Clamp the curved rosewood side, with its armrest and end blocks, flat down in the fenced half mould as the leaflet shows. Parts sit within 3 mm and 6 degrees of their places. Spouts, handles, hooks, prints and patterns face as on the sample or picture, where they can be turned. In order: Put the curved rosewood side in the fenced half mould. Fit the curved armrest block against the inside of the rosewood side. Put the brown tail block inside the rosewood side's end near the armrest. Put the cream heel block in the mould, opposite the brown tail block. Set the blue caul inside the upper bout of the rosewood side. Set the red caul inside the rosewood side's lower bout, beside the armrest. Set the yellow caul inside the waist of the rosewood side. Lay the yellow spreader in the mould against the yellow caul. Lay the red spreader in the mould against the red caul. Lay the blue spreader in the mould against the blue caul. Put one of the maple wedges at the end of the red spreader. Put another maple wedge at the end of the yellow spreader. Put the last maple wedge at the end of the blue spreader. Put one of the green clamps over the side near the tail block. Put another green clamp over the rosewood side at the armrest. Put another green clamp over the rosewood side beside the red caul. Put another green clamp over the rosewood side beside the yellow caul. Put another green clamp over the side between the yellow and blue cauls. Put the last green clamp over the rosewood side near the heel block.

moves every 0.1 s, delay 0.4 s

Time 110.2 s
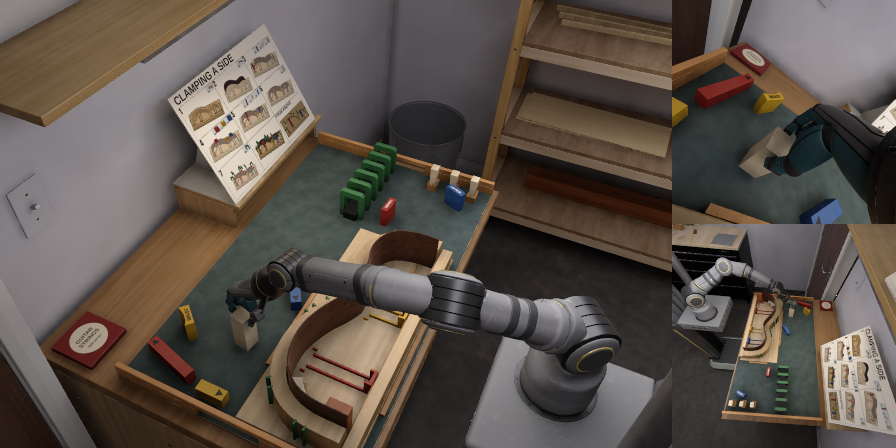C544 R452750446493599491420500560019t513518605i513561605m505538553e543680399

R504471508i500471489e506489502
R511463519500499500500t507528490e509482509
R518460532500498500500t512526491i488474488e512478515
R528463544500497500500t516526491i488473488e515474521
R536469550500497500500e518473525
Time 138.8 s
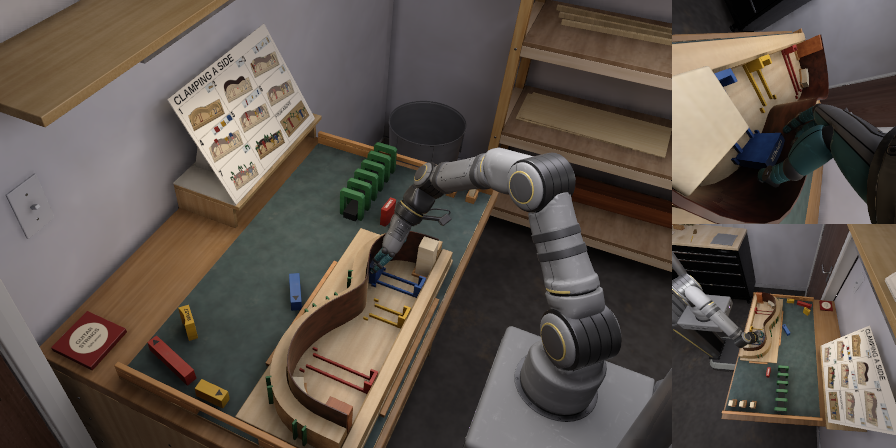C544 R525750488465592519454501411041t513503605i513576605m505537562e586662448

R500486500
hold
hold
hold
hold
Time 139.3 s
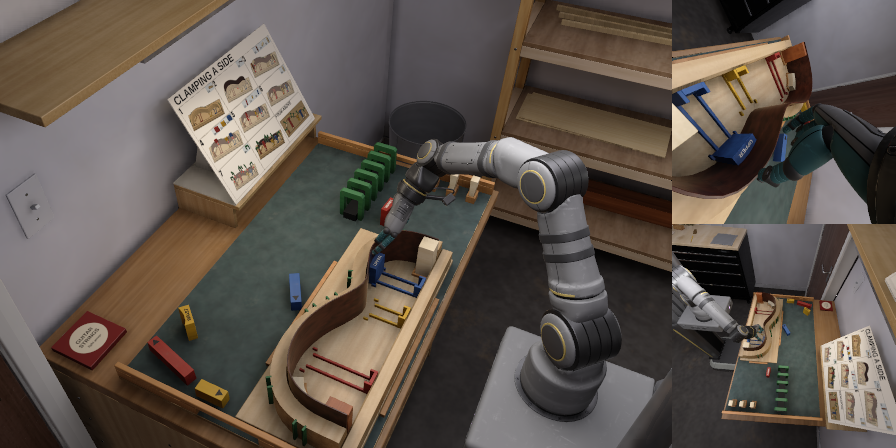C544 R526737488465592519454501411041t513503605i513576605m505537562e587658443

B501497500
B505489500
B510477500
B516464500
B520454501
B523446501
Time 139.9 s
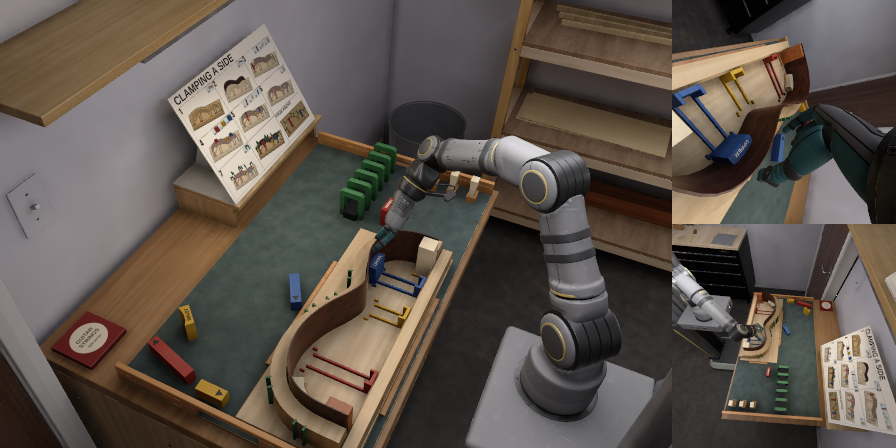C544 R526736488465592519454501411041t513503605i513576605m505537562e587658445

B525441501
B527439500
B526440501
B524444501
B521450501
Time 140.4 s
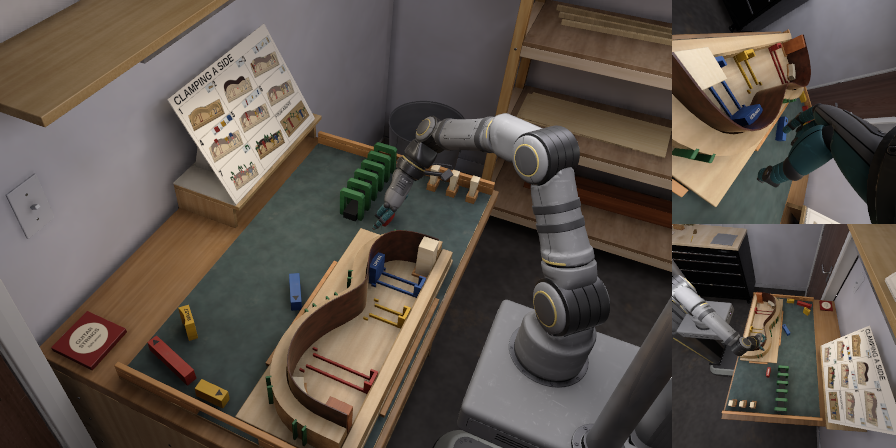C544 R527736512465592519454501411041t513503605i513576605m505537562e589658470

R500499499 B518459500
B513470500
B508483500
hold
hold
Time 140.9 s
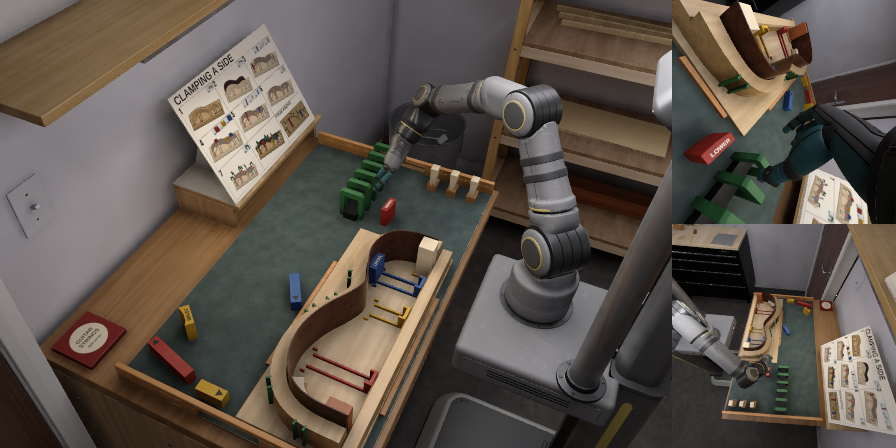C544 R529736543465592519454501411041t513503605i513576605m505537562e591658500

hold
hold
hold
R500496500t500497500i500503500
R500492500
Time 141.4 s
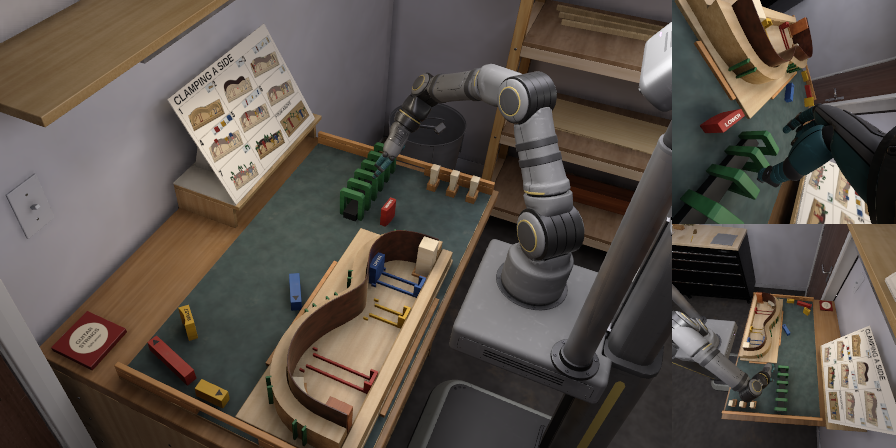C544 R529736549465592519454501411041t513503605i513576605m505537562e591658505

R500485499499500498500t500498500i500502500
R500482499498500496500
R500486497496501493500
R501494496494501489500
R501504495492501486500
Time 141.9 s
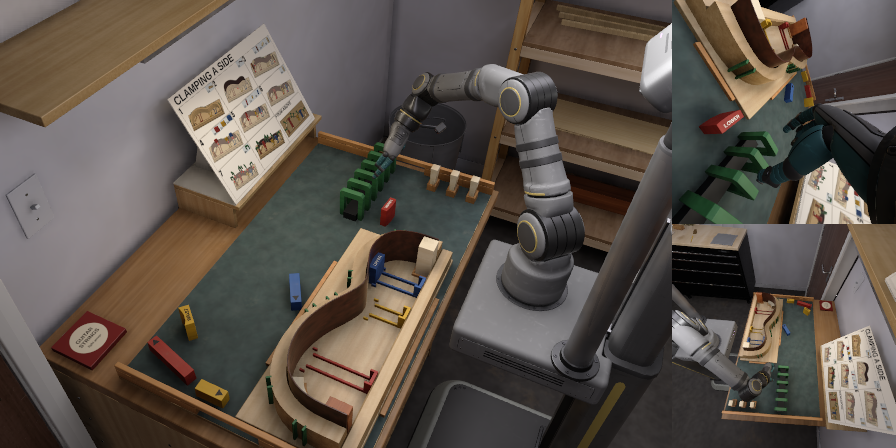C544 R529734549465592519454501411044t512501605i512578605m505537562e591657504

R501512494491501483500
R502518493490502481500
R502521492489502480500
R502522492489502479500
R502522492489501479500
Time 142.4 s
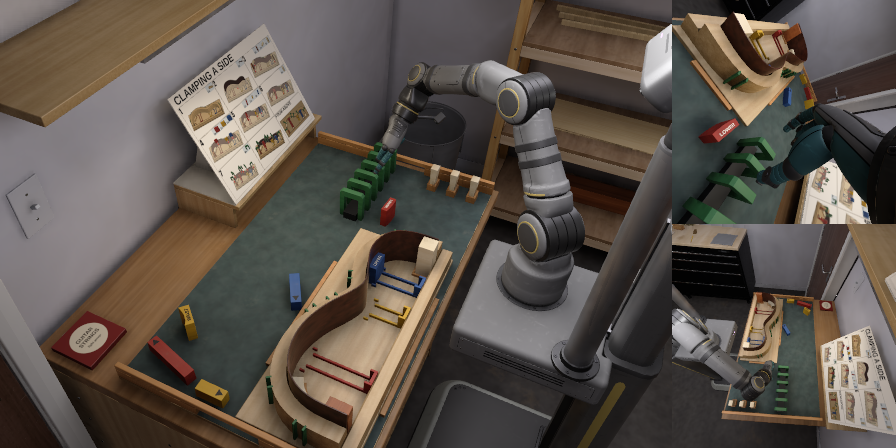C544 R530731548477597512454500411044t512500605i512578605m505537562e588659505

R502523492489501479500
R502523492489501480500
R502522493489502481500
R502520493490502483500
R501517494491501485500
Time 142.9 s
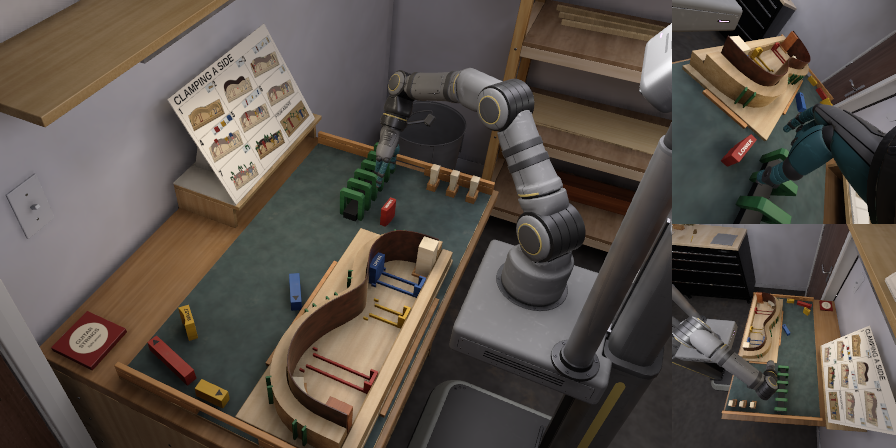C544 R531740544506600497452500412044t512500605i512578605m505537562e580667510

R501514495493501488500
R501510497495501491500
R501506498497501494500
R501503499
R500502500499500499500
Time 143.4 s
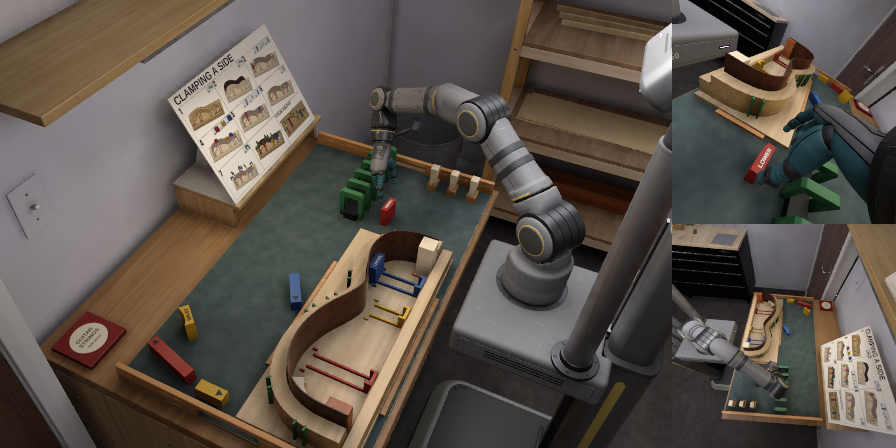C544 R533748541530594482450500413044t512500605i512578605m505537562e573679515

R500501500
hold
hold
hold
hold
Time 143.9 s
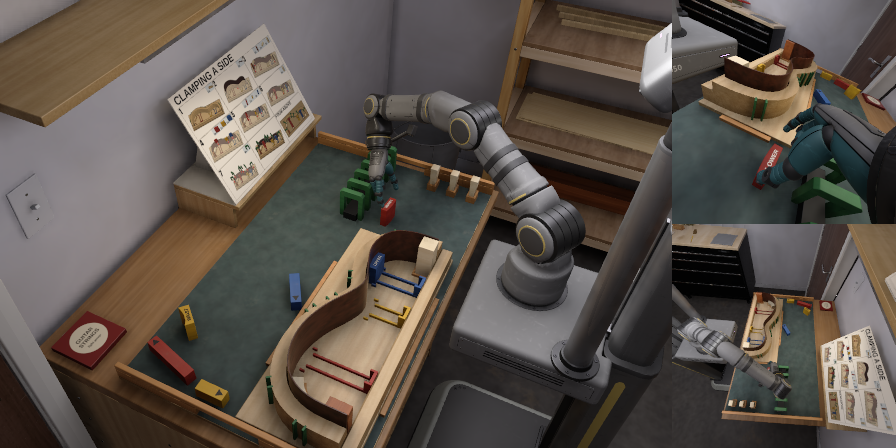C544 R533750540537591479449500414044t512500605i512578605m505537562e571682516

R500502500i500498500
R500505501t500504501i500494501m500500499
R500512502500501500500t500501500i500498500m501500500
R499517503t500501500i500497500m501500500
R499521502t500505500i500494500m500500499
R499522502t500499500i500501500m499500500
R500518501t500501500i500499500
R500512500t500499500i500504500m500500501
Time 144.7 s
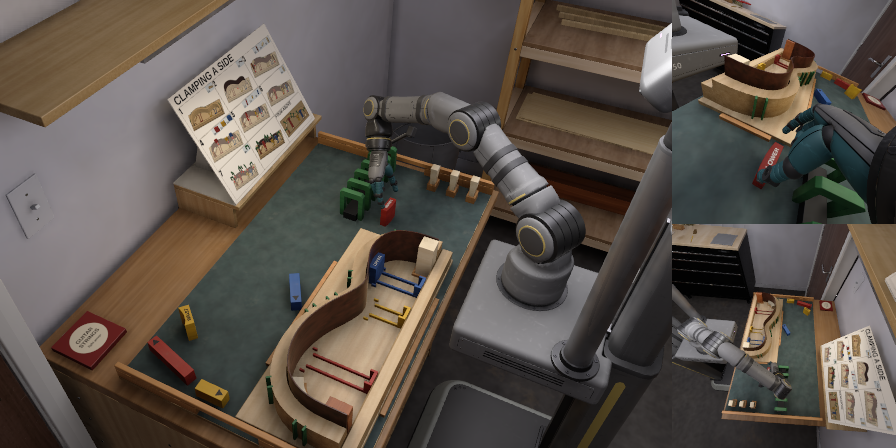C544 R533753540536591478449500414040t513502605i513575606m506537562e571684517

R500507500
hold
hold
hold
Rt500502500i500496500
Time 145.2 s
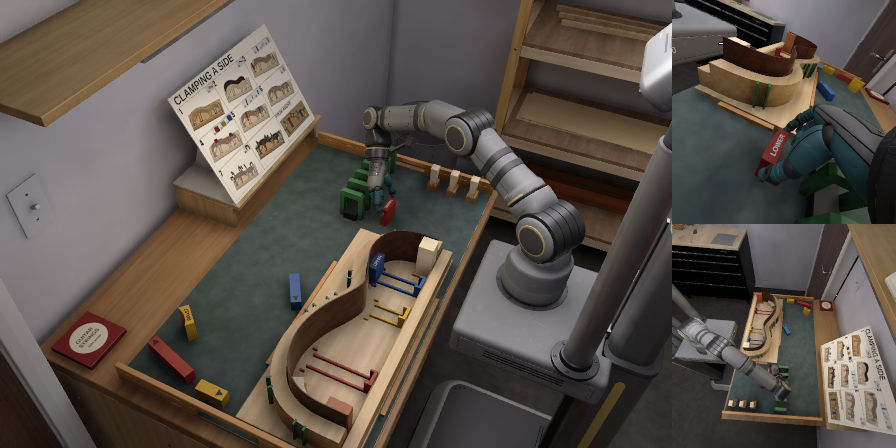C544 R533760541536591478449500414039t512503605i512574606m505537562e570687518

hold
hold
Ri500497500
Rt500502500i500496500
hold
Ri500496500
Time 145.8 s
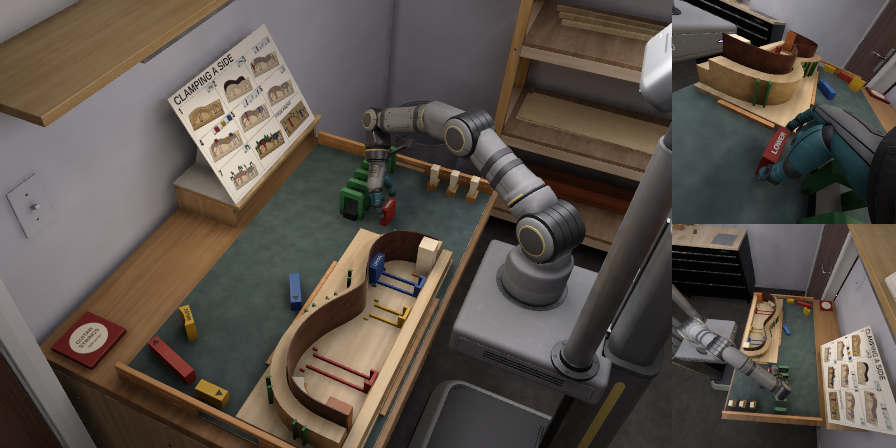C544 R533761541536591478449500414036t512505605i513571606m505537562e570688518

Rt500498500i500501500
Rt500502500i500496500m500500499
Rt501507500i501492499m500500497
Rt501511499i501488498
Rm500500497
Rt501513499i501488499m500500497
Rt500514499i501488499
Rm500500497
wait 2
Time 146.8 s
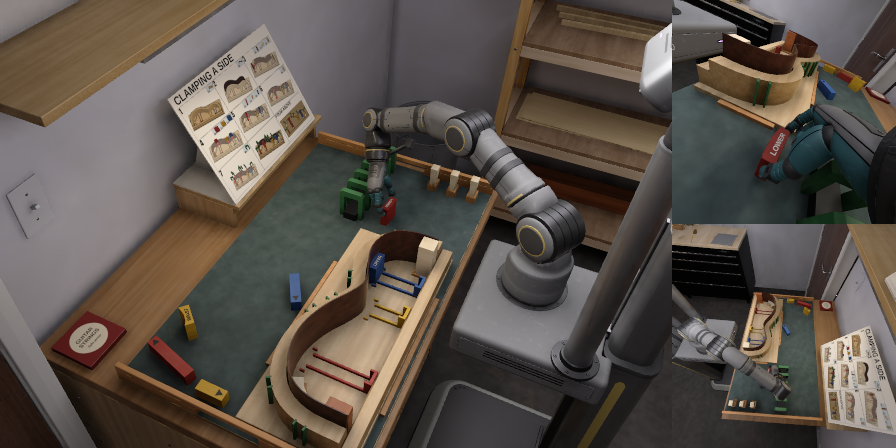C544 R533761541536591478449500414032t513506605i513566605m505537559e570688518

R500496500t502520498i502480496m500500498
R500491500t502526496i503475494m500500498
R501482500t502527495i503474493
R501473500t502528495i503473493m500501498
R501461500
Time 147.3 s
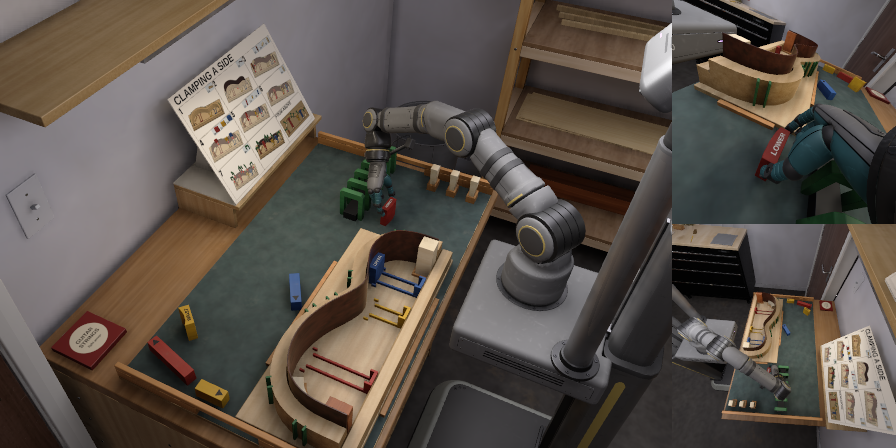C544 R533760541536591478449500414032t512507605i513566605m505537555e570688518

R500451500
R500445500
R500445500
R500450500
R500459500
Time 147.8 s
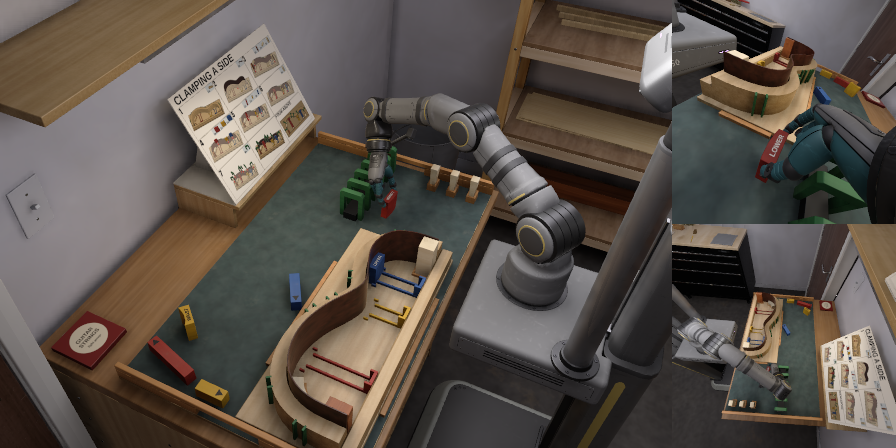C544 R533749541536591478449500414031t512508605i513566605m505538553e572682516

R500470500
R500480500
R500489500
hold
hold
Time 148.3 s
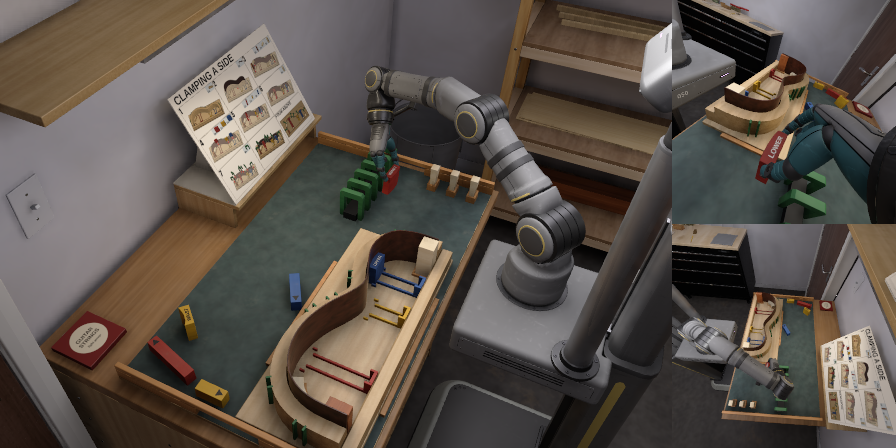C544 R533729541536591478449500414031t512508605i513566605m505538553e574675514

hold
hold
B500502500
B500508500
B499517500
B498526500
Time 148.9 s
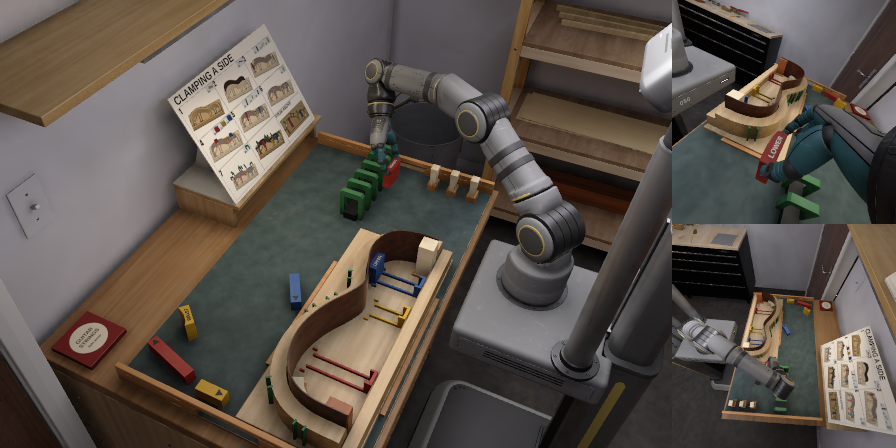C544 R533727541536591478449500414031t512508605i513566605m505538553e574675513

B498534500
B498542500
B497550500
B497557500
B496563500
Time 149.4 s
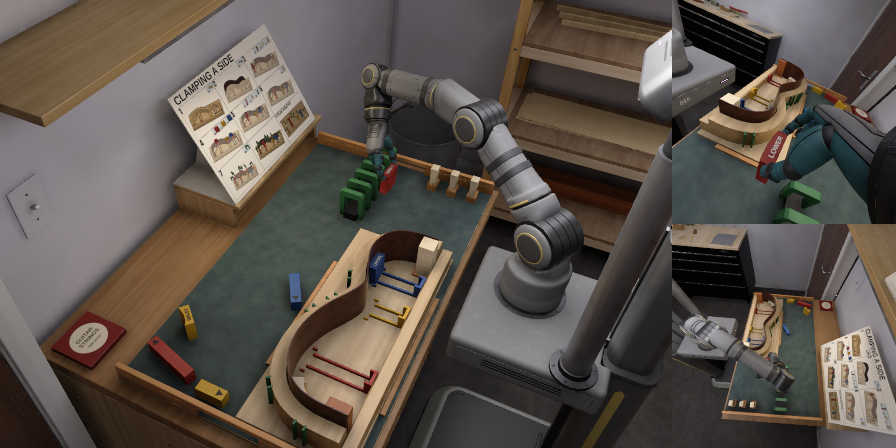C544 R529727532536591478449500414031t512508605i513566605m505538553e570675504

B496567500
B496570500
B496573500
B496575500
B496575500
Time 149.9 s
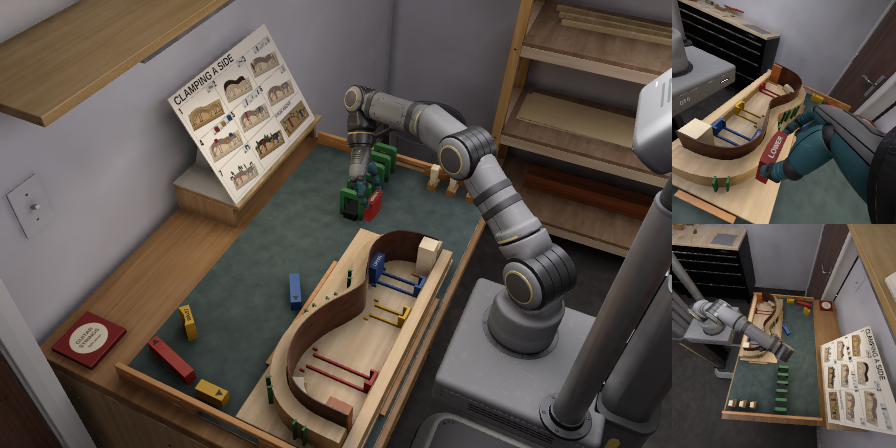C544 R518727505536591478449500414031t512508605i513566605m505538553e559675477

B496574500
B496572500
B496569500
B496564500
B496559500
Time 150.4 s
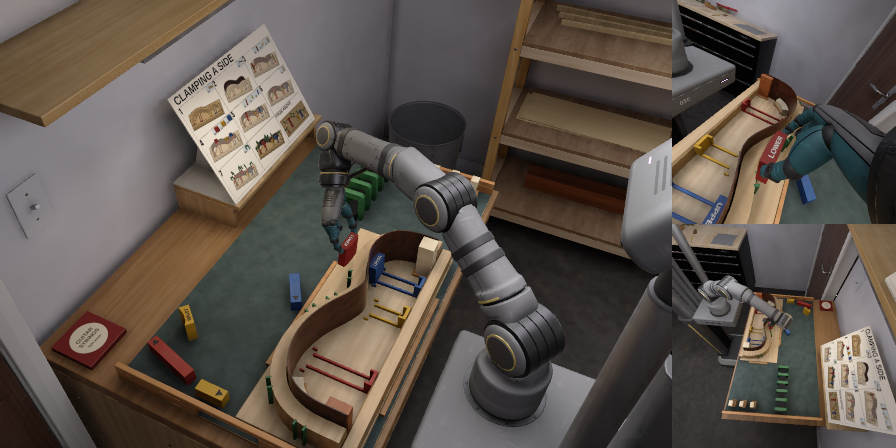C544 R502727470536591478449500414031t512508605i513566605m505538553e543675443

B497553500
B498546500
B498538500
Rt503528495 B498530500
B499521500
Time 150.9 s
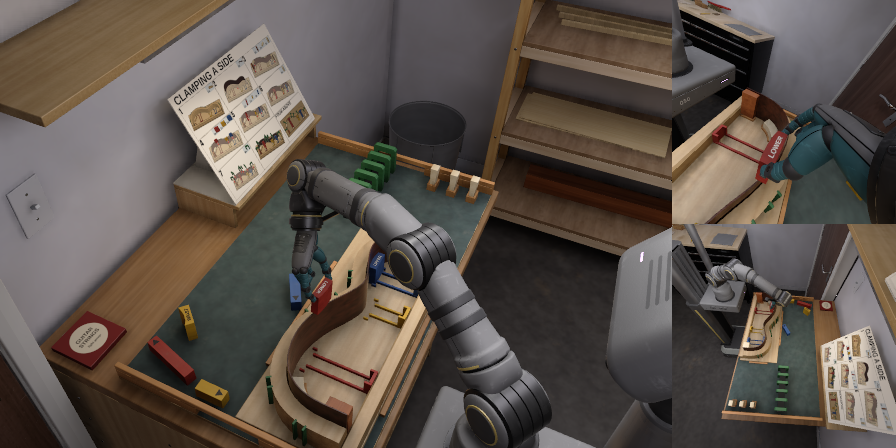C544 R490727440536591478449500414031t512508605i513566605m505538553e531675413

B500512500
hold
hold
hold
hold
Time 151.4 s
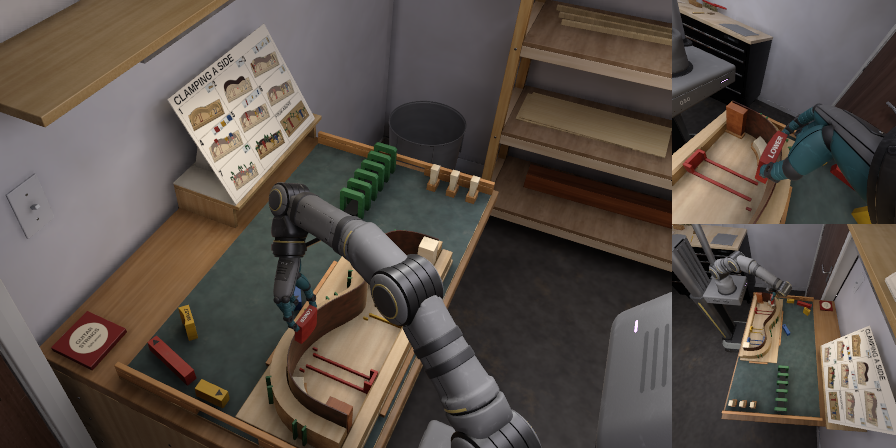C544 R484727427536591478449500414031t513508605i513566605m505538553e525675400

hold
R500496500
R500491500
R500482501500501500500
R499475501500504500500
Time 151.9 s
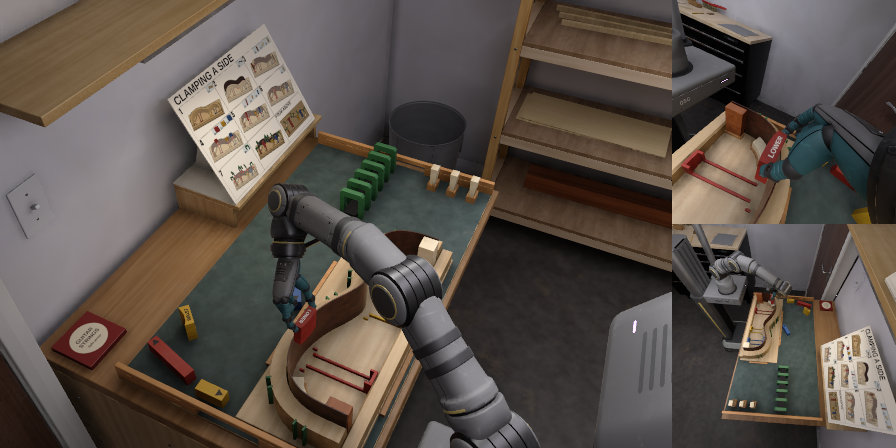C544 R484727427536591478449500414031t513508605i513566605m505538553e525675400

R498475503500508500500
R497479504500512500500
R497487506500517500500
R497493507500521500500
R497498508500524500500
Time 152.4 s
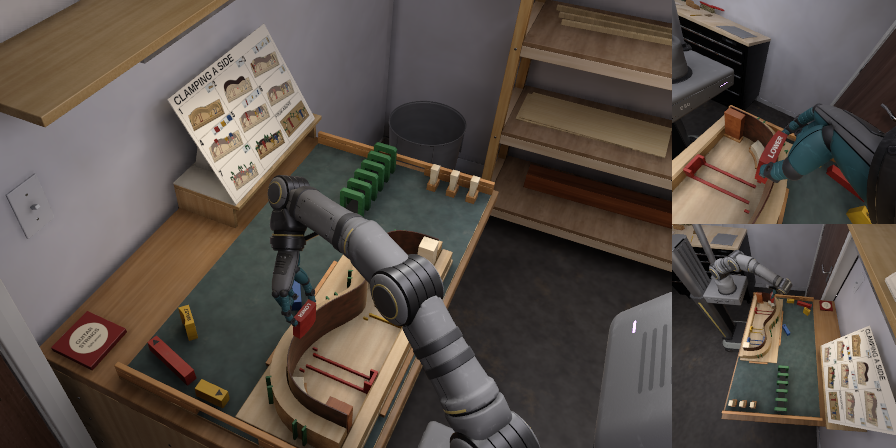C544 R484720428535591477446500416031t513508605i513566605m505538553e526674400

R496500507500524500500
R496501507500525500500
R497502506500525500500
R497502506500525500500
R498501506500525500500
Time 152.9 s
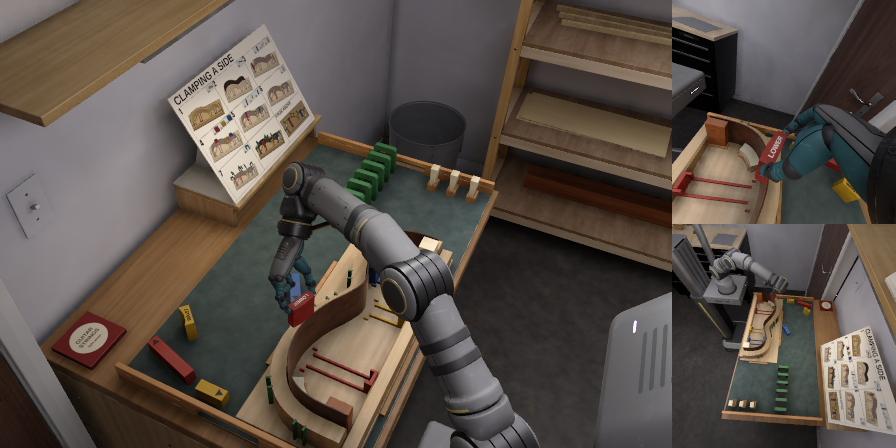C544 R482717430528591468424500435031t513508605i513566605m505538553e530670399

R498501506500525500500
R498501505500525500500
R499502505500525501500
R499501504500525501500
R499501503500525500500
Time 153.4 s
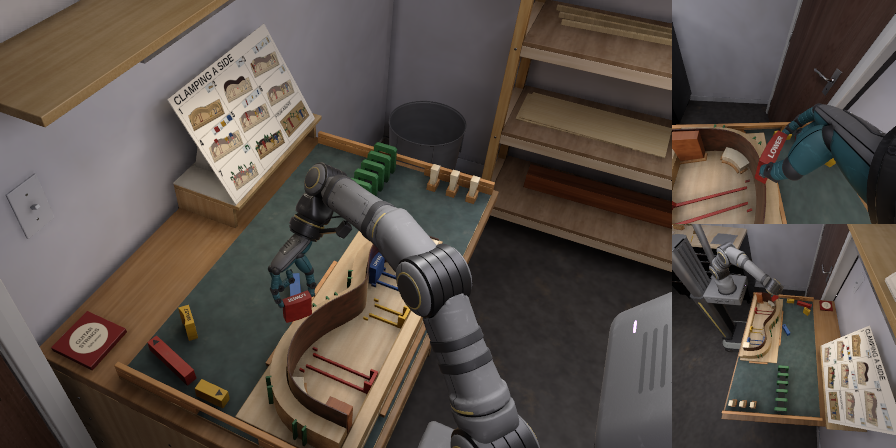C544 R480718432515591460406500465031t513508605i513566605m505538553e535664395

R499501503500525500500
R500502503500525500500
R501502503500525500500
R501502502500525500500
R500501501500524500500
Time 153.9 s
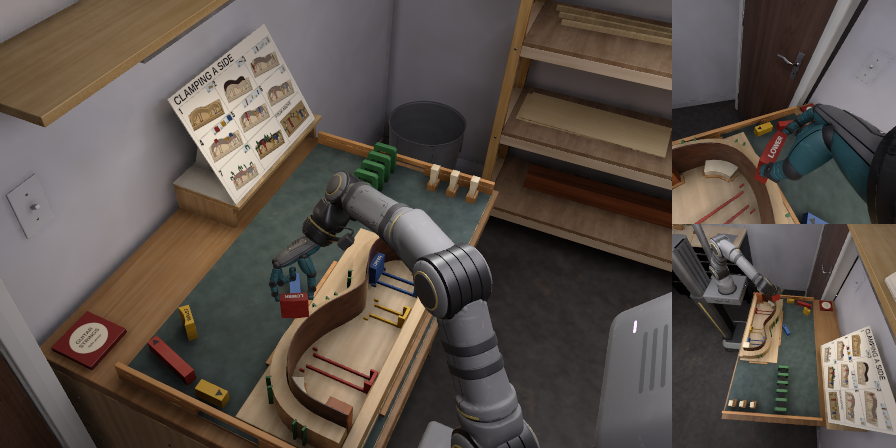C544 R479718434500590457400500500031t513508605i513566605m505538553e539657389

R501501501500524500500
R501501501500525500500
R502501500501525500500
R502501500501525499500t501528495
R502501499500525499500
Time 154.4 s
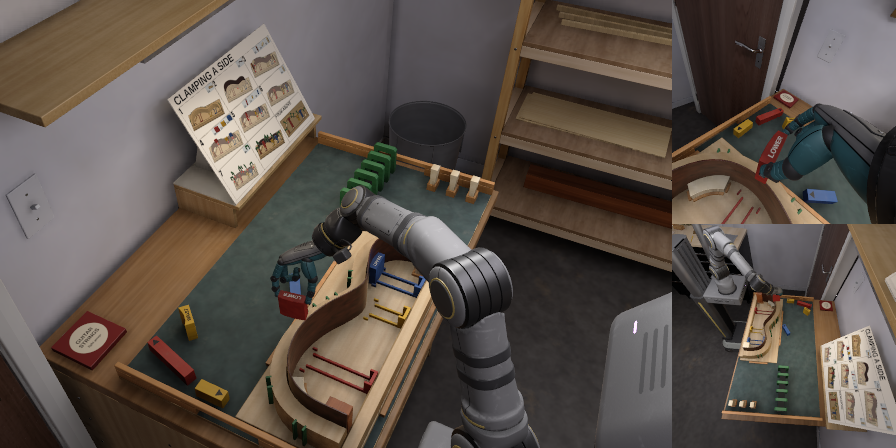C544 R479719434485590460406500535031t513508605i513566605m505538553e543651380

R502502499500525500500
R503502499500525500500
R503502498500524500500
R503501498500525500500
R503501498500525500500
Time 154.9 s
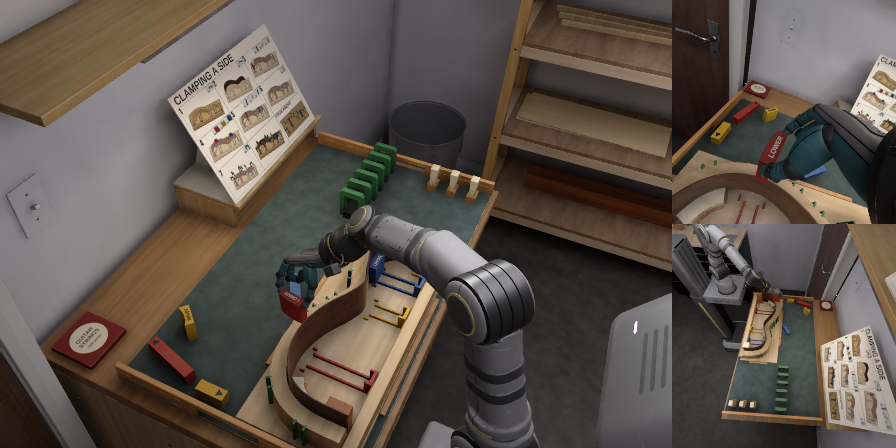C544 R479720435472591468425500566031t513508605i513566605m505538553e547647371

R504501498500525500500
R504502497500525500500
R504502497500525500500
R504502496500525500500
R504501496500524500500
